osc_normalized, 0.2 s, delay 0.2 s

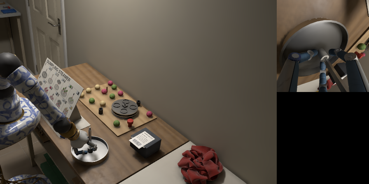R 318 -375 893, 53 1 -85, 85 1 53, 36, tips 0 -25 146, 23 13 146, -23 13 147. Base. Camera -181 -1222 1861, 58 62 -53, 77 -64 9

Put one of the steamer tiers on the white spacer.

[-0.001, -0.002, 0.234, 0.000, 0.000, 0.000, 0.47, 0.000, 0.010, -0.001, 0.000, 0.000, 0.000, 0.000, 0.000, 0.000, 0.000, 0.000, 0.000]
